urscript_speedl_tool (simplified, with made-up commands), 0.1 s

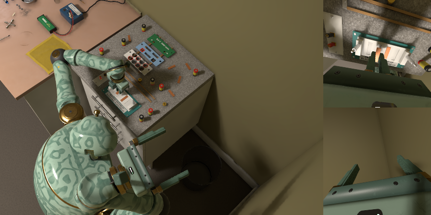R 56 763 262, 89 -10 45, 46 2 -89, 110. L -155 1452 823, -1 100 1, 69 1 -73, 11. Base. Camera 1508, 4 89 45, 100 -4 0

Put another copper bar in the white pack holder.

right: speedl(in_tool([0.000, 0.000, 0.000, 0.00, 0.00, 0.00]), a=5)
right: rq_move(0)
left: speedl(in_tool([0.003, 0.002, 0.060, 0.00, 0.00, 0.00]), a=5)
left: rq_move(236)
set_base([0.000, 0.000, 0.00])
